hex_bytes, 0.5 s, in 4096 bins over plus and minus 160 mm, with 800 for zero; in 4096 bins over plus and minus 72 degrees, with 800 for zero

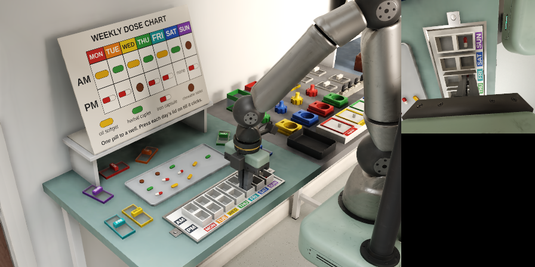R 110 742 980, 0 100 0, 70 0 -72, 4. Base. Camera 1616, 0 51 86, 100 1 0

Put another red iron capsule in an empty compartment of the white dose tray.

79C6D05C38017FF7D6D3B800800800
